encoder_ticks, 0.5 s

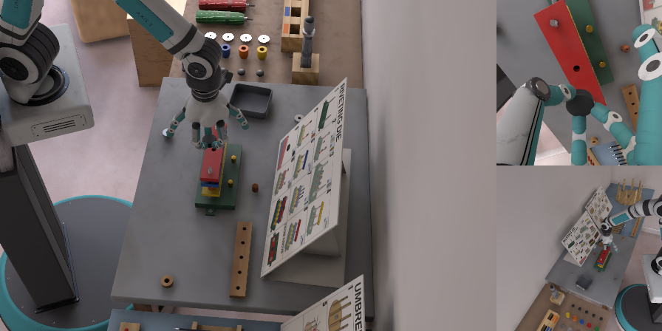R joints 34 12 123 -1 45 68, 414 -236 181, 0 -1 -100, -19 -98 1, 26, tips 0 -20 146, 89 -29 145, 13 18 146, -13 17 146, -89 -29 145. Torso joints 686. Base. Camera 191 -1216 1346, 19 59 -79, 95 -31 0
2429,2182,3450,2042,2557,2822,26,0,-20,146,89,-29,145,13,18,146,-13,17,146,-89,-29,145,686,0,0,2048

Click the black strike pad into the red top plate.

2398,2235,3455,2049,2501,2848,12,0,4,131,89,-29,145,1,1,134,0,-1,133,-90,-29,145,686,0,0,2048
